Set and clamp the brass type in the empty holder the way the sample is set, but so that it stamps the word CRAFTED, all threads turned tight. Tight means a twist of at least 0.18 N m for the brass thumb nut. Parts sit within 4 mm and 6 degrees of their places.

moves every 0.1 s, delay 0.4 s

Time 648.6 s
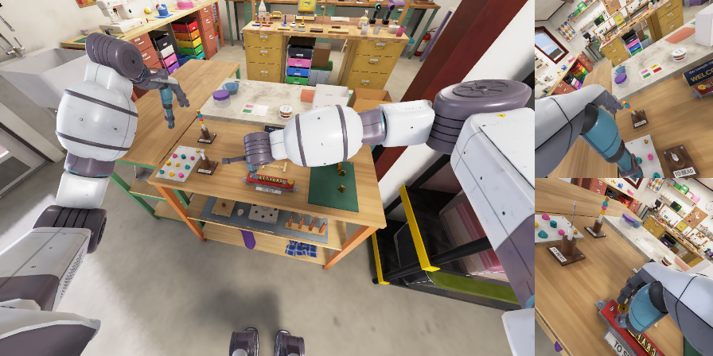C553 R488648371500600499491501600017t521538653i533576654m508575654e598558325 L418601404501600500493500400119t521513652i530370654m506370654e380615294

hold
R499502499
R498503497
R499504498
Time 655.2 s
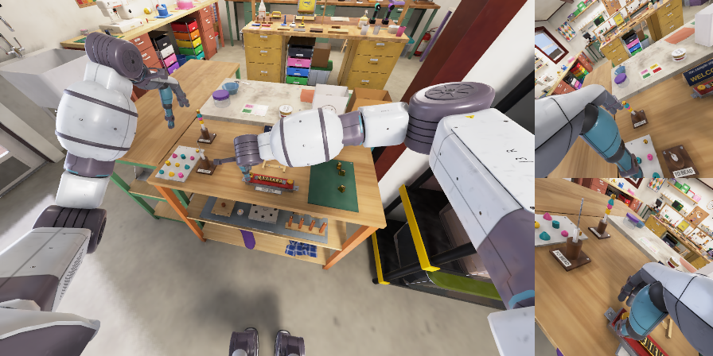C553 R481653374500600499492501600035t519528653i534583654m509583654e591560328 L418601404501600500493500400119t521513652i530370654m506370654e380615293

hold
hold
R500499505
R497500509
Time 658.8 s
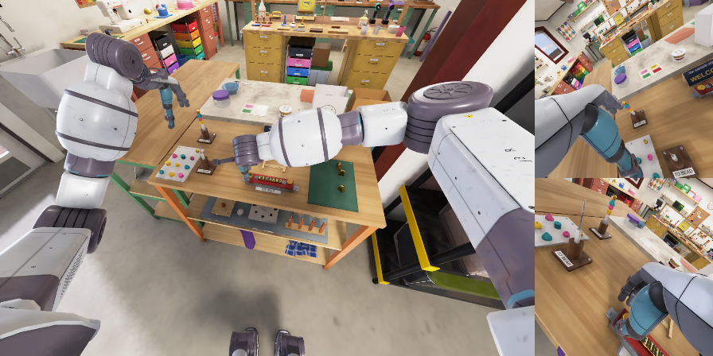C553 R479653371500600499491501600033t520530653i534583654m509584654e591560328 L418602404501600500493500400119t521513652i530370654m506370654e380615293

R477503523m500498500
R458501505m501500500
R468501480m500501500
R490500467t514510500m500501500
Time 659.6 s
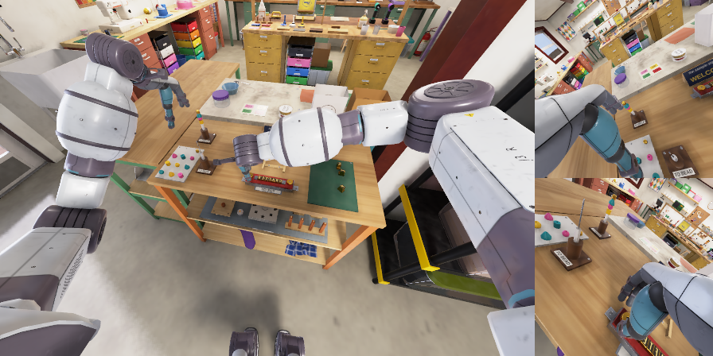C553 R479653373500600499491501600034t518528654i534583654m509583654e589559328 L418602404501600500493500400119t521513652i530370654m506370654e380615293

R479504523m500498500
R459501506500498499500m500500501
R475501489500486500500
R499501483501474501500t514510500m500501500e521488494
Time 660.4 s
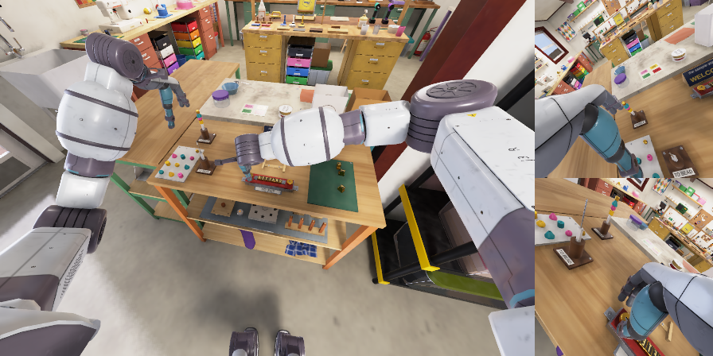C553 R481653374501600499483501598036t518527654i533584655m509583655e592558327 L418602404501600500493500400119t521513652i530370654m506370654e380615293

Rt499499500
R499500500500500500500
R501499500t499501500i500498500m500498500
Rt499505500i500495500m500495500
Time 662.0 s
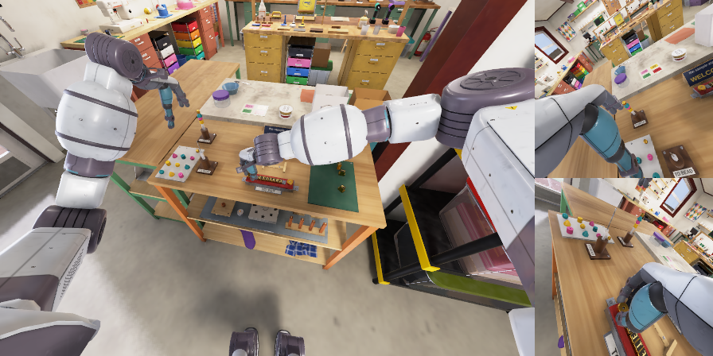C553 R485653371500600500453500588015t521541653i534577654m509576654e601553324 L418601404501600500493500400119t521513652i530370654m506370654e379615293

R499500501500507500500t504526490i498487495m500487494
R500500500500512500500
R499500500500516500500i498488496
R499499500500518499500
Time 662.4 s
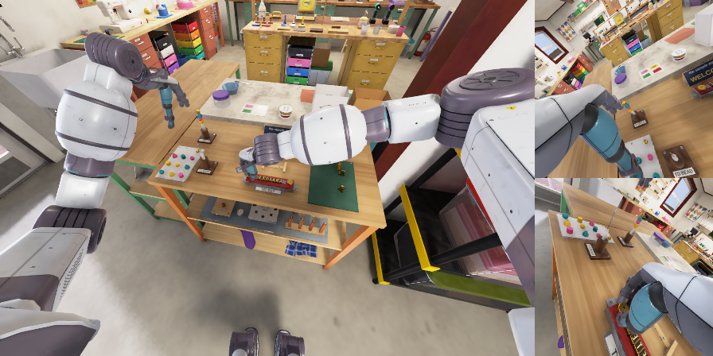C553 R485653371500600500454500589015t521540652i534576654m509575654e600553324 L418601404501600500493500400119t521513652i530370654m506370654e379615294

R499499500500518499500
R499500500500518500500
R499499501501519500500t509526491i497489496
R500499501501519499500
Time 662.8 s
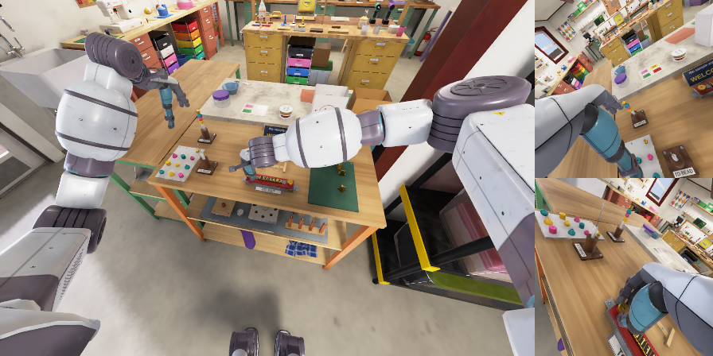C553 R485654371500600500471500596015t518540652i534575654m509576654e599556325 L418601404501600500493500400119t521513652i530370654m506370654e379615293

R500500501500519499500
R499500501500519499500t511527491m499486494
R499499501500519499500
R499499501500518499500t513527490
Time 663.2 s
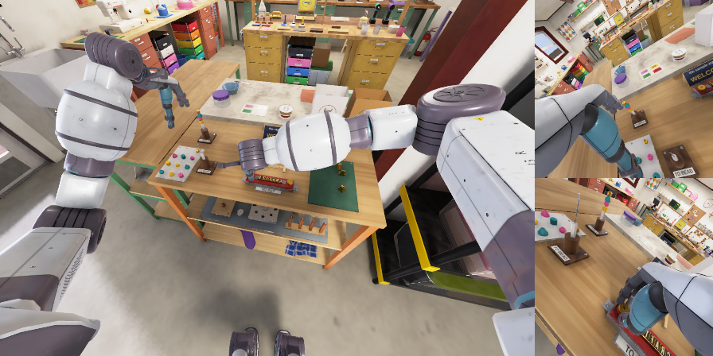C553 R484653371499600500497500600014t516541652i534574654m509576654e594560326 L418601404501600500493500400119t521513652i530370654m506370654e379615294

R499500501500517499500
R499500500500511500500
hold
Rt512526491m499484493
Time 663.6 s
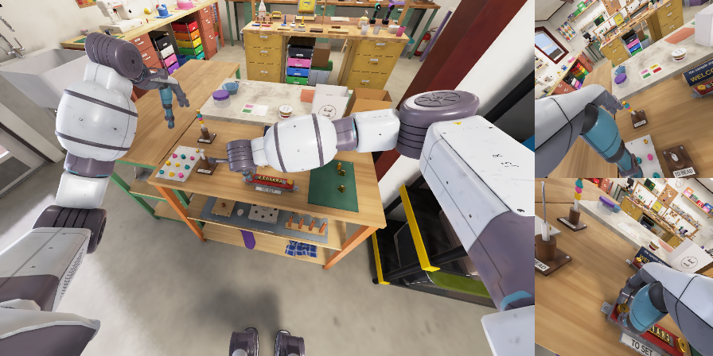C553 R484653371500600500524500597014t517541652i534574654m509576654e587564328 L418601404501600500493500400119t521513652i530370654m506370654e379615294

R501500501500501499500
hold
R500500501
Rt509520493i498492497m499488495
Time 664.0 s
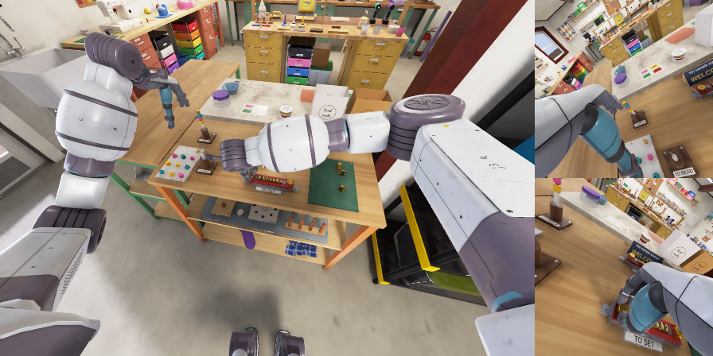C553 R484653371500600500535500594014t518541652i534574654m509577655e583566329 L418601404501600500493500400119t521513652i530370654m506370654e379615293

Rt503507498i499497499m499496498
R500499501t499500500i500501500m500501500
Rt500499500
R500498500i500501500
R500496500t501500500i500501500m500501500
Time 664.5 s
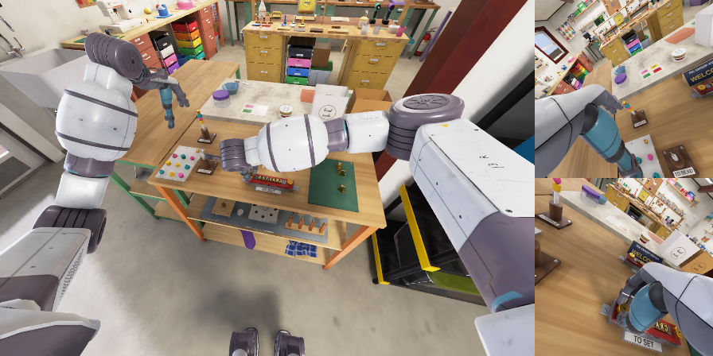C553 R484653371500600500536500593015t519541652i534574654m510577655e583566329 L418601404501600500493500400119t521513652i530370654m506370654e379615294

R500493500t501498500i500503500m500503500
R500486500t502494500i500507500m500507500
R500478500t502491500i500510500m500509499
R501468500t502489501i500512501m500510500
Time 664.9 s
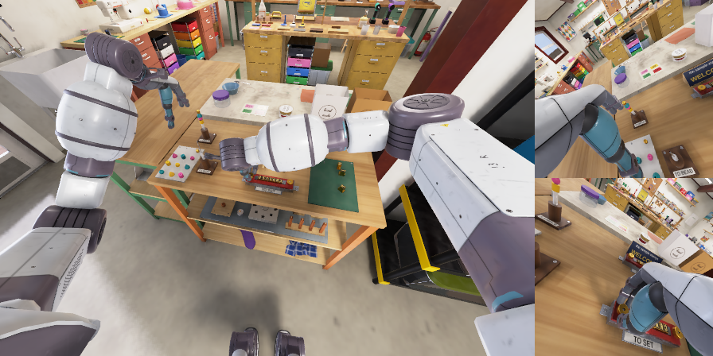C553 R484653371500600500536500593019t518538653i534576654m510579655e583566329 L418601404501600500493500400119t521513652i530370654m506370654e380615293

R503460501t501489501i500512501m500510500
R509451504t501490500i500510500m500508500
R515450506
R525465509
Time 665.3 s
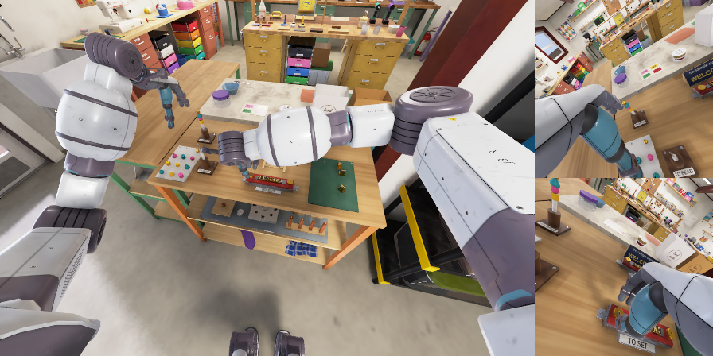C553 R484643371500600500536500593037t520529653i534586654m510588654e584560329 L418601404501600500493500400119t521513652i530370654m506370654e380615293

R530484510t500499500
R528496510
R520499508
R510501504
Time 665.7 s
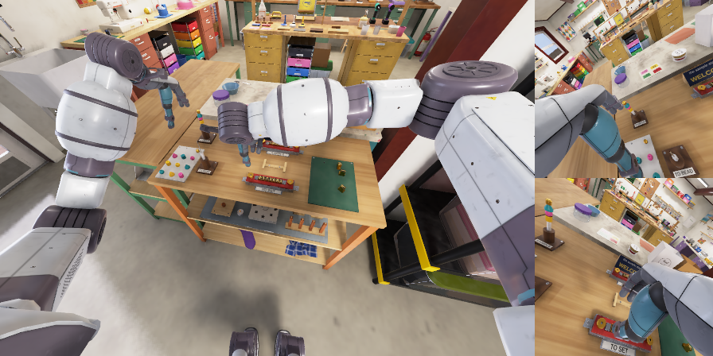C553 R489625373500600500536500593055t521520653i534596654m510596654e589551329 L418601404501600500493500400119t521513652i530370654m506370654e380615294

hold
hold
hold
hold
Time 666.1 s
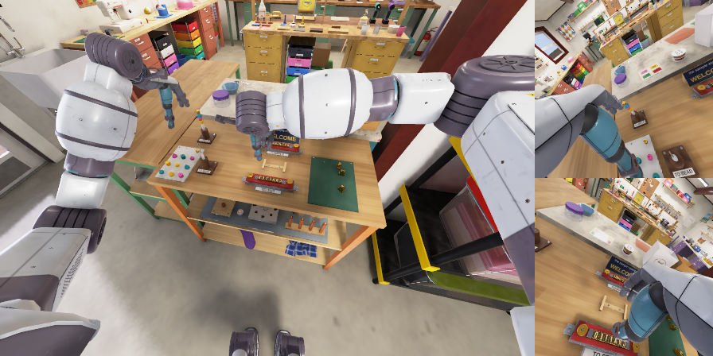C553 R499623377500600500536500593056t521520653i534596654m510596654e599548325 L418601404501600500493500400119t521513652i530370654m506370654e379615293

hold
hold
hold
hold
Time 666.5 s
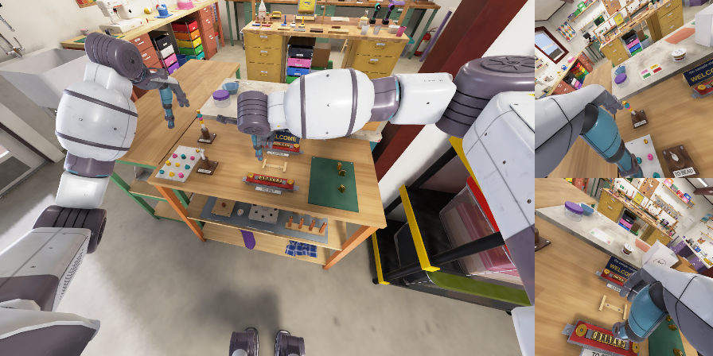C553 R500623377500600500536500593056t521520653i534596654m510596654e600548325 L418601404501600500493500400119t521513652i530370654m506370654e380615294

hold
hold
hold
hold
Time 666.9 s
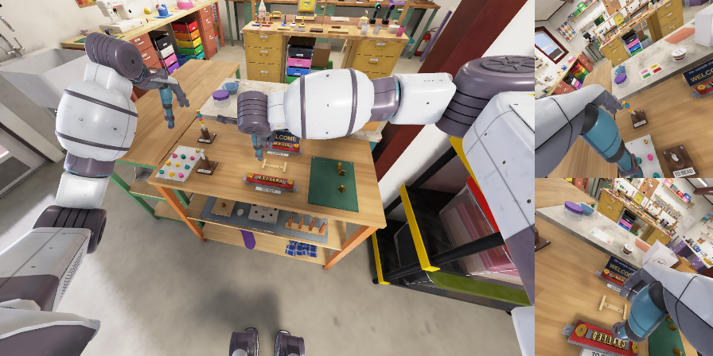C553 R500623377500600500536500593056t521520653i534596654m510596654e600548325 L418601404501600500493500400119t521513652i530370654m506370654e380615294

hold
hold
hold
hold
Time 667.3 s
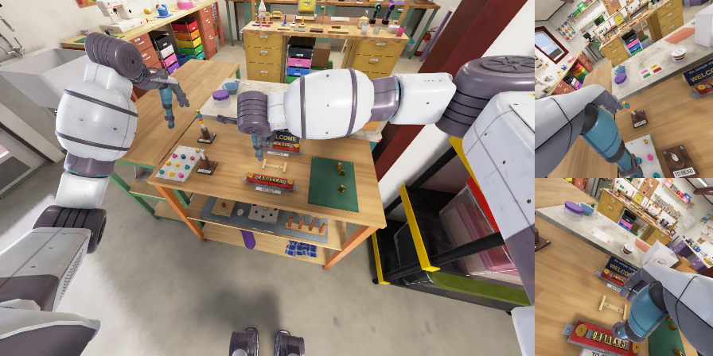C553 R500623377500600500536500593056t521520653i534596654m510596654e600548325 L418601404501600500493500400119t521513652i530370654m506370654e380615294

done
